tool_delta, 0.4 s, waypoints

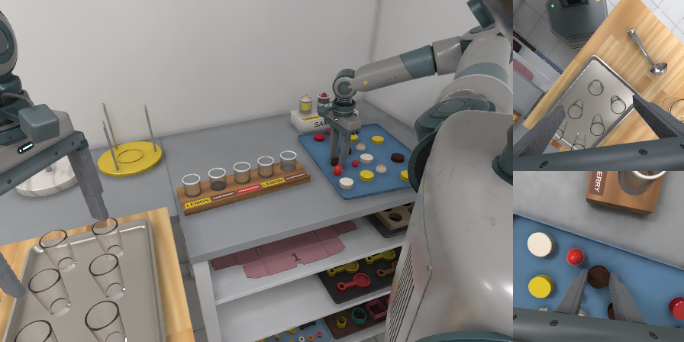R 248 613 963, 0 100 0, -41 0 91, 40. L -270 322 319, 0 100 0, -37 0 -93, 128. Base. Camera 637, -2 56 83, 100 4 0

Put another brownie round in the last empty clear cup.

R500500487500500500499 L500500500500500500500 B500500500
